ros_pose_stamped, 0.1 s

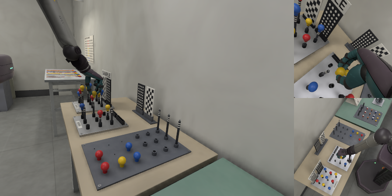R 433 301 990, 0 0 -100, 90 45 0, 19, tips 16 29 124, 25 62 125, 6 64 125, -10 43 56, -22 42 51. Base. Camera 369 -553 1208, 40 87 -27, 91 -40 8
pose: {position: {x: 0.4330, y: 0.3005, z: 0.9903}, orientation: {x: -0.527, y: -0.850, z: 0.000, w: 0.000}}
gripper: {position: 0.0192}
thumb: {thumb_x: 0.0155, thumb_y: 0.0287, thumb_z: 0.1242}
index: {index_x: 0.0248, index_y: 0.0620, index_z: 0.1254}
middle: {middle_x: 0.0061, middle_y: 0.0639, middle_z: 0.1249}
ring: {ring_x: -0.0100, ring_y: 0.0432, ring_z: 0.0560}
little: {little_x: -0.0220, little_y: 0.0418, little_z: 0.0509}
base: {forward: 0.0000, left: 0.0000, turn_left: 0.000}

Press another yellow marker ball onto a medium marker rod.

pose: {position: {x: 0.4302, y: 0.3193, z: 0.9803}, orientation: {x: -0.507, y: -0.862, z: -0.002, w: 0.002}}
gripper: {position: 0.0044}
thumb: {thumb_x: 0.0183, thumb_y: 0.0541, thumb_z: 0.1145}
index: {index_x: 0.0221, index_y: 0.0486, index_z: 0.1205}
middle: {middle_x: 0.0054, middle_y: 0.0529, middle_z: 0.1200}
ring: {ring_x: -0.0101, ring_y: 0.0435, ring_z: 0.0559}
little: {little_x: -0.0216, little_y: 0.0418, little_z: 0.0508}
base: {forward: -0.0001, left: -0.0002, turn_left: 0.000}
